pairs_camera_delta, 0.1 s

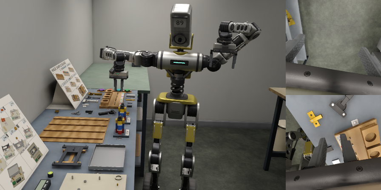R -153 -36 1625, -4 95 30, -98 -9 16, 28. L 438 -164 1426, -4 96 29, 99 9 -14, 110. Base. Camera 595, 4 -96 -29

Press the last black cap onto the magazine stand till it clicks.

R: position x=-30 y=-11 z=+44 rotation rx=+0.8 ry=+18.3 rz=+5.3 | base forward=+0 left=+0 turn_left=+0.0
